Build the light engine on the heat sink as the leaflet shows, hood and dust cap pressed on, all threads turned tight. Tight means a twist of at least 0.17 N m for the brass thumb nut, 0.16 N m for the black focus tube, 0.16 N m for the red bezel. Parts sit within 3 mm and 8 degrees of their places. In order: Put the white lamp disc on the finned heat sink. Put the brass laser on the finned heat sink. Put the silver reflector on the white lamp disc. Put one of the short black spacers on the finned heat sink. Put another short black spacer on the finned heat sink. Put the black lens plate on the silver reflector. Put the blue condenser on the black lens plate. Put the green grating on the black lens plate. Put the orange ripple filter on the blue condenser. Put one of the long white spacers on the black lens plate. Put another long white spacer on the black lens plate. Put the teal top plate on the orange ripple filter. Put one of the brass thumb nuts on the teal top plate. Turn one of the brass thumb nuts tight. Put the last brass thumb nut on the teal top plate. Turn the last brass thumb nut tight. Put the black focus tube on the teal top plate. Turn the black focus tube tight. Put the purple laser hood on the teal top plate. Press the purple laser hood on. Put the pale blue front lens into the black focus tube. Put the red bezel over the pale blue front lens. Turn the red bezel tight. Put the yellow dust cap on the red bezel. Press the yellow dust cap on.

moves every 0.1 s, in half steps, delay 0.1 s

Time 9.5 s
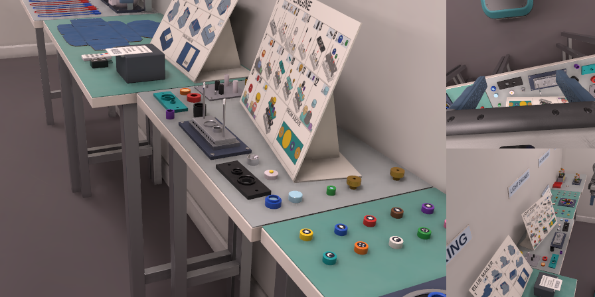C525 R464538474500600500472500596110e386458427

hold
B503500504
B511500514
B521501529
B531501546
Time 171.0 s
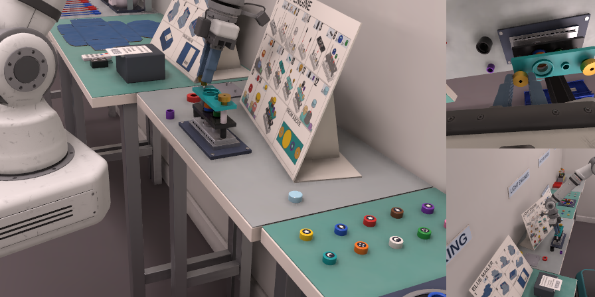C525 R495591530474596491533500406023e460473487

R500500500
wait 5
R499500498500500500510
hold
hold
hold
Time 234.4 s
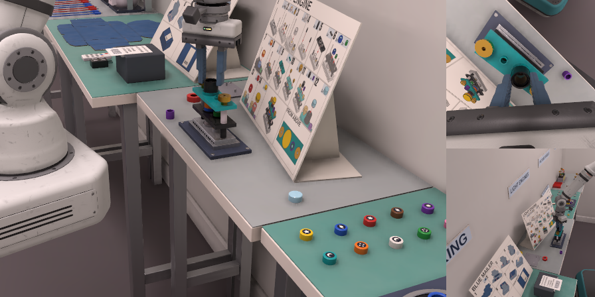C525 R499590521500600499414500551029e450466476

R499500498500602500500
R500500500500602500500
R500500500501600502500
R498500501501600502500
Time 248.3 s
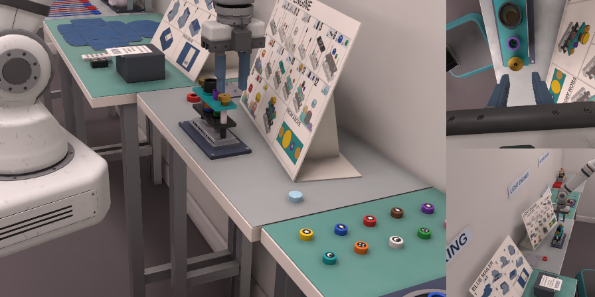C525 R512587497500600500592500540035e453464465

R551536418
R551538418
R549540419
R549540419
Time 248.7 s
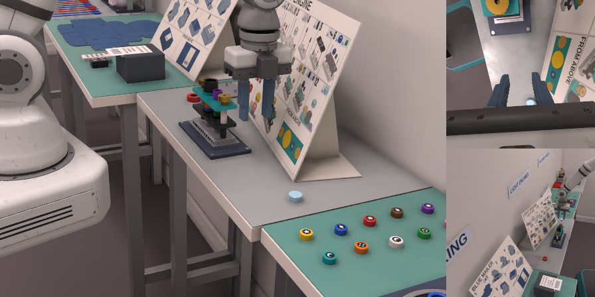C525 R523595478499600500592500540035e464468461

R550542420
R548544422
R545546427
R534546443
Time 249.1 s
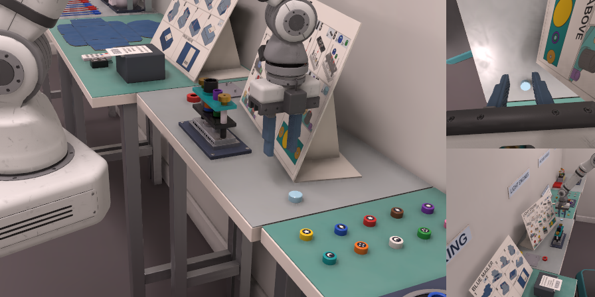C525 R533605461499600501592500540035e476474455

R523542463
R510530483
R504514495
R500504500
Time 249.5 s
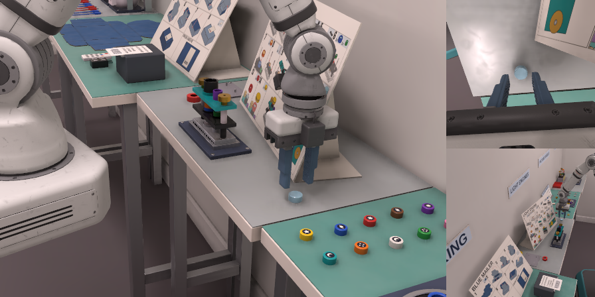C525 R537613454499600500592500540035e483478453

hold
hold
hold
R501510502
R501522502
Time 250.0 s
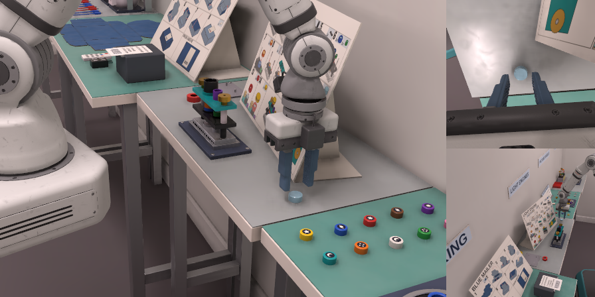C525 R537613454500600500592500540035e483478453

R500524500
R500518500
R500510500
hold
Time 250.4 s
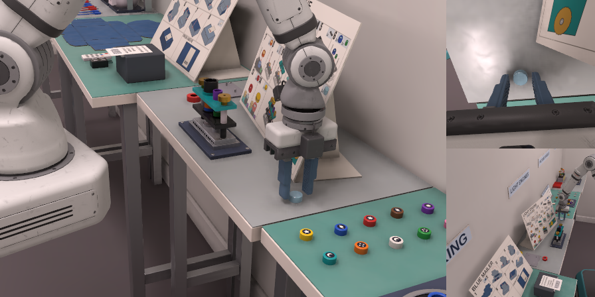C525 R537617454500600500592500540035e486480453

hold
R499498498500500500486
hold
R500500500
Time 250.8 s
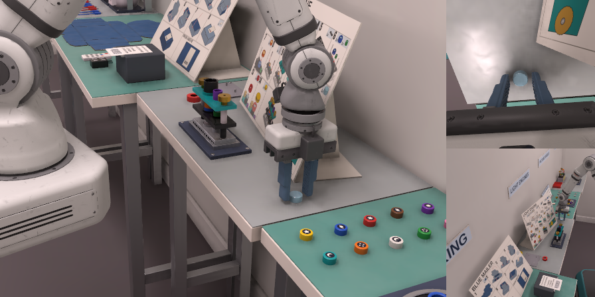C525 R537618454500600500592500540032e486480453

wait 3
R500500500500500500497
hold
hold
R494482506
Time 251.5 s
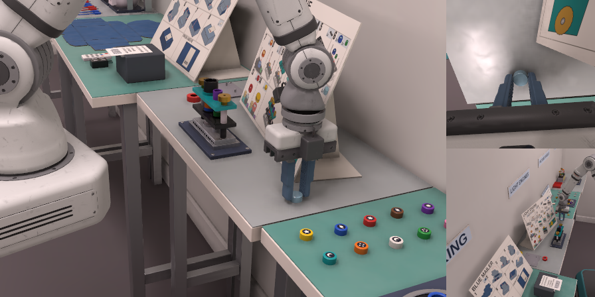C525 R537618454500600500592500540023e486480453

R488464515
R476448536
R465444555
R458444570
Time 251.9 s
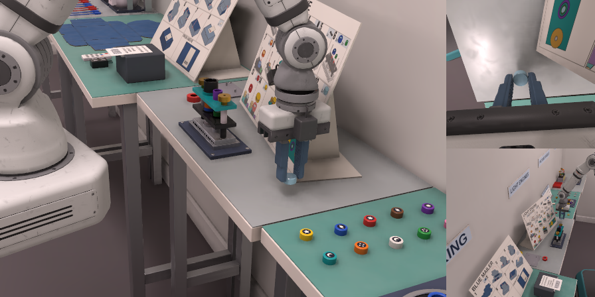C525 R533608462500600500592500540023e477474456

R455446576
R454448579
R454452579
R454452579
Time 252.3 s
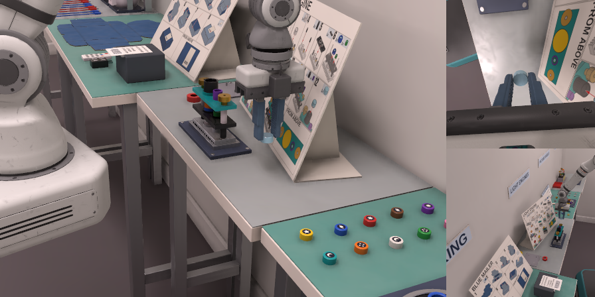C525 R523596479500600499592500540023e463467462

R455452581
R454454582
R454458582
R453464585
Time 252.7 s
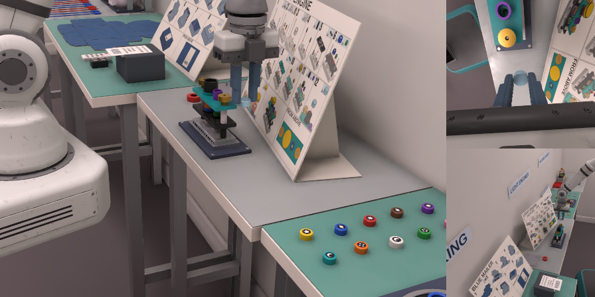C525 R513586497500600499592500540023e452464465

R452472586
R452480586
R454488582
R463504566
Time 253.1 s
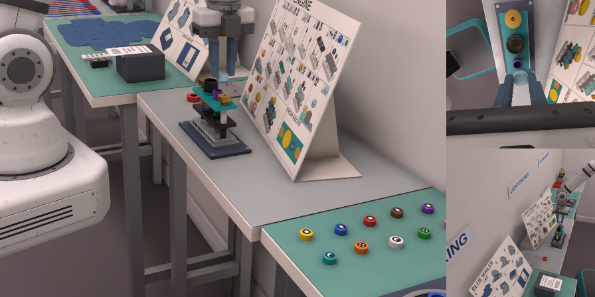C525 R502582515500600499592500540023e447463470

R475516546
R488516522
R497512507
hold
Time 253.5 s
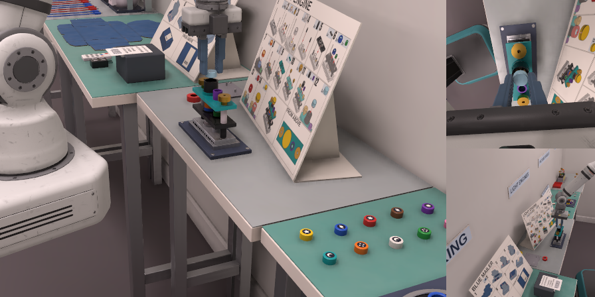C525 R499585521500600499592500540023e448464473

hold
hold
hold
R500504500
R500508500
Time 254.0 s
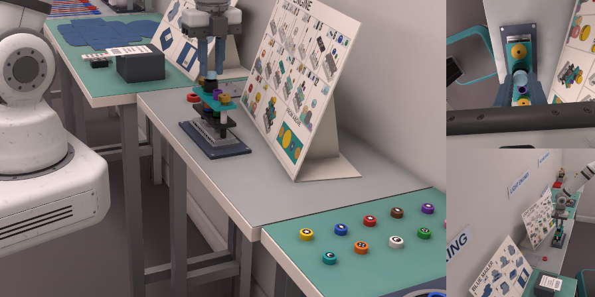C525 R499585521500600500592500540023e448464474

R502510499
R502510499
R499510498
R500498500
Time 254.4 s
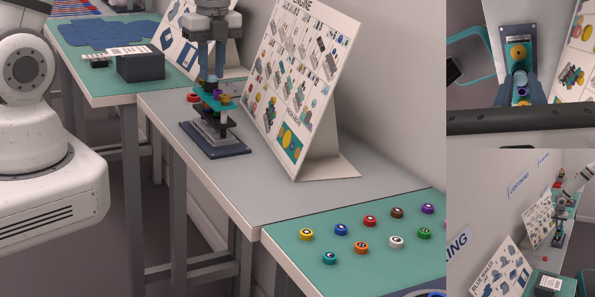C525 R499587521500600500592500540023e449465474

hold
hold
hold
hold
hold
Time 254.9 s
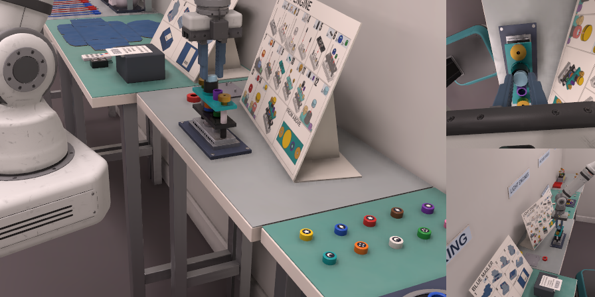C525 R499587521500600500592500540023e449465474

R499500498
R499504498
R499508498
R500508500
R500508500
R500500500
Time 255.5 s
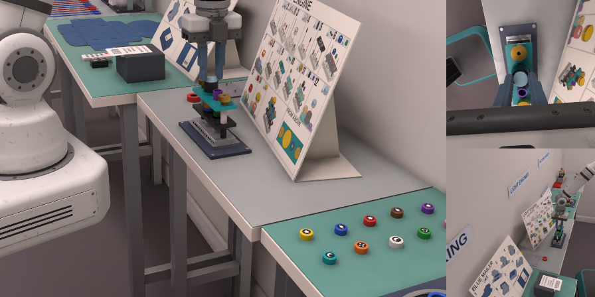C525 R499587521500600500592500540023e449465475

hold
hold
hold
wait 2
R499492498
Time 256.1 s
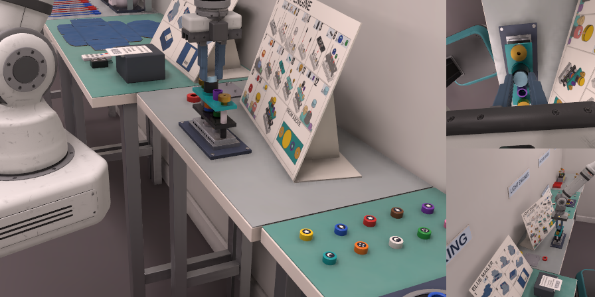C525 R499587521500600500592500540023e449465474

R499486498
R500488500
hold
hold
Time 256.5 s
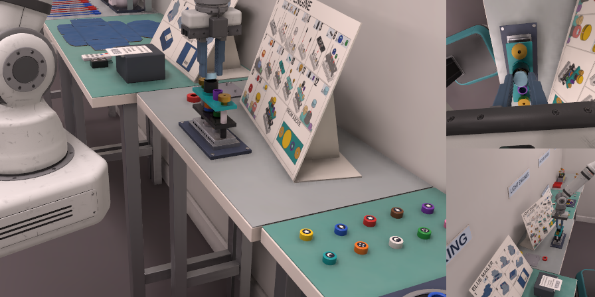C525 R499585521500600500592500540023e448464474

hold
R499498498501500502500
R500500500512500507500
R500500500525500512500
R501500497532500515500
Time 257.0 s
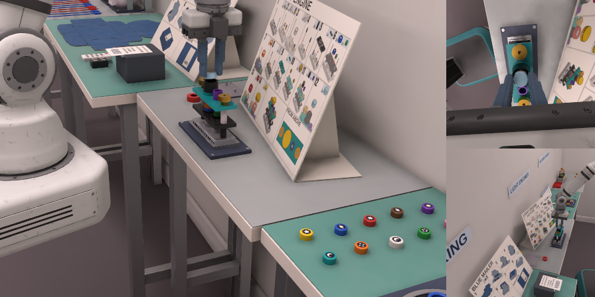C525 R499585521497600506592501540023e449464472

R499500498529500514500
R500502500517500508500
R501506502
R500510500
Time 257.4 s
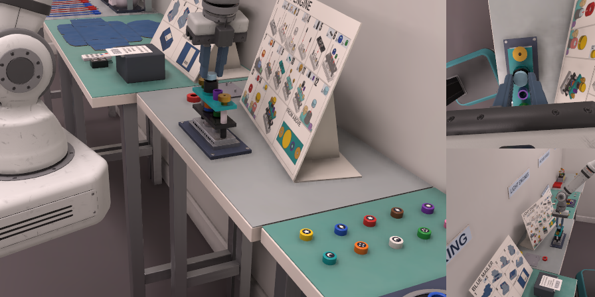C525 R499586521489597523591501540023e450464469

R500510500
R499510498
R499508498
R500500500
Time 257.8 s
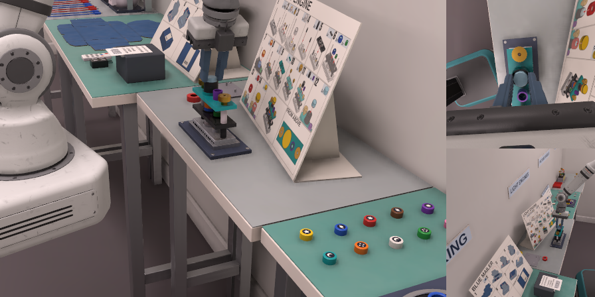C525 R499587521489597523591501540023e451464470

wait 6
R500502500
R500506500
hold
R500500500
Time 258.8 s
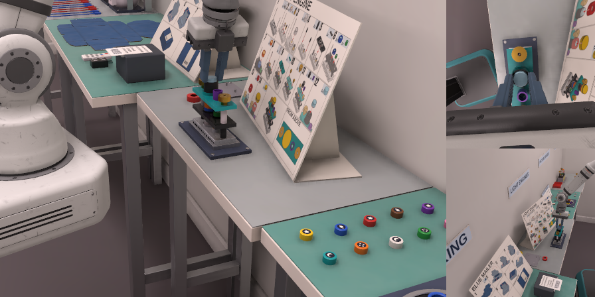C525 R499587521489597523591501540023e451464470

hold
hold
hold
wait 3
R500492500
